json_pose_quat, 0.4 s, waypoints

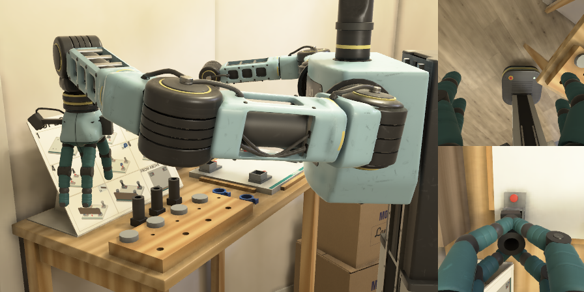R 362 -627 91, 6 -20 -98, -86 48 -14, 0, tips 20 -4 130, 19 7 131, -19 6 131, -19 -5 131. L 513 122 208, 0 0 -100, 0 -100 0, 112, tips 19 66 131, 19 -66 131, -19 -66 131, -19 66 131. Base. Camera 238 944 512, 6 -96 -27, -100 -6 0
{"right": {"position": [0.362, -0.627, 0.091], "rotation": [0.025, 0.500, -0.860, 0.099], "gripper": 0.000, "thumb": [0.020, -0.004, 0.130], "index": [0.019, 0.007, 0.131], "middle": [-0.019, 0.006, 0.131], "ring": [-0.019, -0.005, 0.131]}, "left": {"position": [0.513, 0.122, 0.208], "rotation": [0.001, -1.000, 0.000, 0.001], "gripper": 0.112, "thumb": [0.019, 0.066, 0.131], "index": [0.019, -0.066, 0.131], "middle": [-0.019, -0.066, 0.131], "ring": [-0.019, 0.066, 0.131]}, "base": [0.000, 0.000, 0.000]}

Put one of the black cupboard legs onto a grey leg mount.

{"right": {"position": [0.363, -0.625, 0.083], "rotation": [0.033, 0.504, -0.858, 0.093], "thumb": [0.018, 0.006, 0.125], "index": [0.019, -0.012, 0.121], "middle": [-0.019, -0.010, 0.121], "ring": [-0.019, 0.013, 0.121]}}
